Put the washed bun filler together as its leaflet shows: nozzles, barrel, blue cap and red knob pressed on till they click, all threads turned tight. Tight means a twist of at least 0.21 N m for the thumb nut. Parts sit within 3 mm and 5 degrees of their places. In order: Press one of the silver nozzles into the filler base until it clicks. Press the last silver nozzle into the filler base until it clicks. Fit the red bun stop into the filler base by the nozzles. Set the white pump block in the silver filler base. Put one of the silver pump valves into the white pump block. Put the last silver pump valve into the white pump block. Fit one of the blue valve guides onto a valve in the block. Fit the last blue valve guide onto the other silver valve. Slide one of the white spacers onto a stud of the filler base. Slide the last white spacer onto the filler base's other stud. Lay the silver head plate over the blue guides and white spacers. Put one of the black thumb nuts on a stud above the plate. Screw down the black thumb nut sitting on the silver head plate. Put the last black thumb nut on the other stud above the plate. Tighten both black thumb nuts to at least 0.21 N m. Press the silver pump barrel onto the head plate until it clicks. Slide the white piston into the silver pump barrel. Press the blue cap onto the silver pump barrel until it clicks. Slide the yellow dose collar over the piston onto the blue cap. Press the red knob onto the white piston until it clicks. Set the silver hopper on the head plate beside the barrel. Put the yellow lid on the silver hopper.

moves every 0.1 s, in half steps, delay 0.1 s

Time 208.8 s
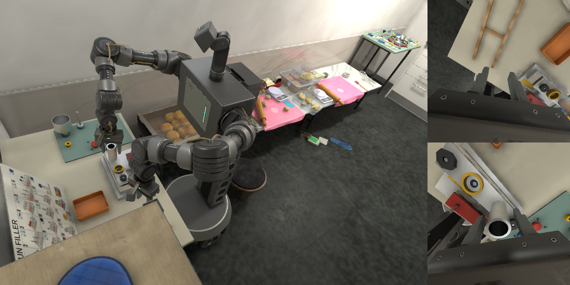C545 R423740450500600500400500495060e411646506 L473729384500600500415500553041e523632362

R501478502
R501466502
R500454500
R498446501e511460507
R494446506e510458513
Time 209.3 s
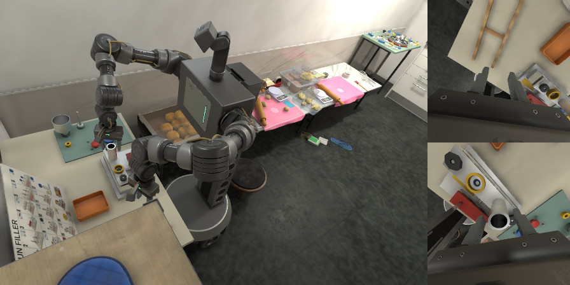C545 R423732450500600500400500495060e412640507 L473729384500600500415500553041e523632362

R489450513500500500497
R477464528
R460480542502500499495
R445498560
R433510572500500500496
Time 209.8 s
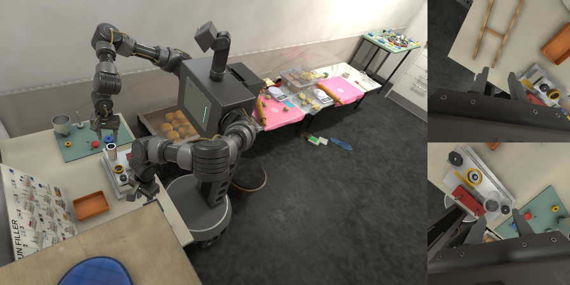C545 R416723459500600500400500495055e410635517 L473729384500600500415500553041e523631362

R427518580e472508579
R423520582500500500496
R423520585
R423522585500500500497
R423522585
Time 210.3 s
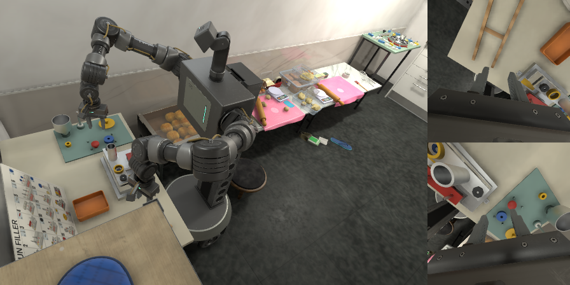C545 R396728480500600500400500494044e404639537 L473729384500600500415500553041e523632362

R420522585501502502496e490514566
R422522584e493512560
R423522582501500502497e495514554
R424522584e496518551
R423522582500500500497e497518546
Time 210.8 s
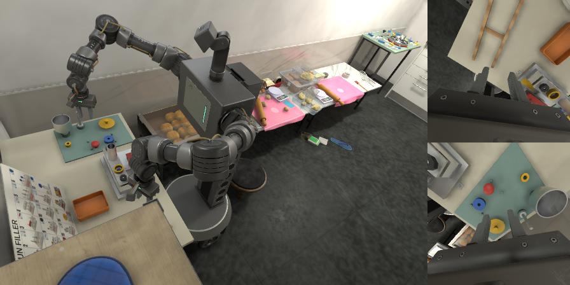C545 R378734499500600500400500495037e402643553 L473729384500600500415500553041e523632362

R426524579e495528542
R435526571e493534532
R449528558e494532522
R463524540 L500500500
R478518522
